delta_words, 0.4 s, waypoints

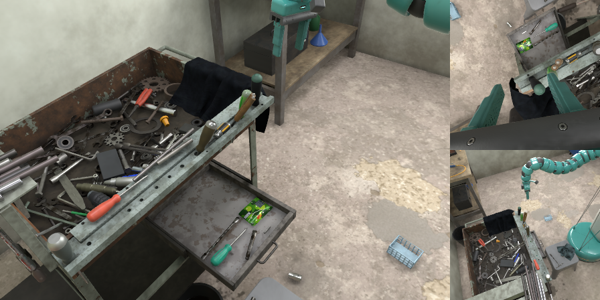R 120 462 830, -12 99 -7, -81 -14 -57, 64. Camera 1136, -6 69 72, 100 8 0

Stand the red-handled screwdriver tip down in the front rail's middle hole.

R left 118 up 46 near 83 tipnear 9 cw 17 tipleft 7
